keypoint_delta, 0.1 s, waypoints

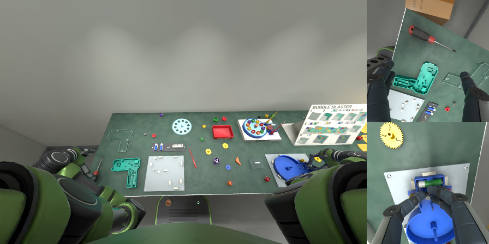R 787 764 219, -3 100 -9, 2 -8 -100, 6, tips 0 -14 146, 12 7 145, -12 13 147. L -482 651 193, 0 100 1, -34 -1 94, 126, tips 0 75 145, 12 -74 147, -12 -74 147. Base. Head 0 54. Camera 1565, 0 81 58, 100 0 0

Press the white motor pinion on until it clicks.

R500499501500501507500499491t500496500i500508501m500502500 L500500500 B500500500 E499499
